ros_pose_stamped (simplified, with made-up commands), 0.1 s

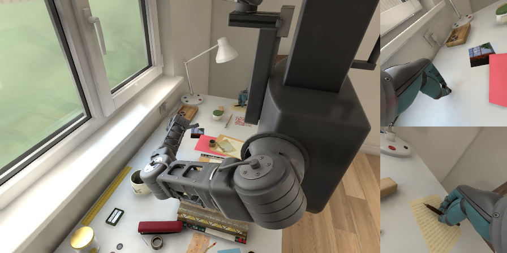R 249 -796 760, 4 -4 -100, 53 -84 6, 5, tips 15 36 124, 24 55 126, 6 56 125, -10 43 56. L 482 -255 778, 3 -5 -100, -73 69 -5, 0, tips 16 -36 125, 16 -57 125, 7 -45 62, -10 -43 55. Base. Camera 69 525 1503, 32 -75 -58, -92 -39 -1
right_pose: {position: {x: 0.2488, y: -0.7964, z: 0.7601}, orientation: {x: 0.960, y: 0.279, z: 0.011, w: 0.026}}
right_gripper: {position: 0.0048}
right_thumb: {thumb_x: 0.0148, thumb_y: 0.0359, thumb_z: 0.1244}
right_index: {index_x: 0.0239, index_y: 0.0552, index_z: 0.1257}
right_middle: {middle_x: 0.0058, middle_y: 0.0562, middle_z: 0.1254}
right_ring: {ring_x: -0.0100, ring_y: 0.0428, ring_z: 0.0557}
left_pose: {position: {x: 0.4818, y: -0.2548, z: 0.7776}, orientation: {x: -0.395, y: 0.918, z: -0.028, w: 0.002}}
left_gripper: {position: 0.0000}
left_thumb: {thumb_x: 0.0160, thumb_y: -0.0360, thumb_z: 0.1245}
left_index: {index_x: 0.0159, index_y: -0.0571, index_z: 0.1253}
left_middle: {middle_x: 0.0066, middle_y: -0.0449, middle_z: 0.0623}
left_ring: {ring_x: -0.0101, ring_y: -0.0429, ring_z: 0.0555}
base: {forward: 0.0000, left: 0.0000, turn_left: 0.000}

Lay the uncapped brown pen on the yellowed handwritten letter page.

right_pose: {position: {x: 0.2484, y: -0.7933, z: 0.7560}, orientation: {x: 0.960, y: 0.279, z: 0.011, w: 0.026}}
right_gripper: {position: 0.0000}
right_thumb: {thumb_x: 0.0152, thumb_y: 0.0500, thumb_z: 0.1195}
right_index: {index_x: 0.0221, index_y: 0.0482, index_z: 0.1237}
right_middle: {middle_x: 0.0058, middle_y: 0.0487, middle_z: 0.1215}
right_ring: {ring_x: -0.0100, ring_y: 0.0429, ring_z: 0.0556}
left_pose: {position: {x: 0.4818, y: -0.2549, z: 0.7737}, orientation: {x: -0.395, y: 0.918, z: -0.028, w: 0.002}}
left_thumb: {thumb_x: 0.0174, thumb_y: -0.0493, thumb_z: 0.1204}
left_index: {index_x: 0.0181, index_y: -0.0433, index_z: 0.1197}
left_middle: {middle_x: 0.0066, middle_y: -0.0450, middle_z: 0.0622}
left_ring: {ring_x: -0.0101, ring_y: -0.0429, ring_z: 0.0554}
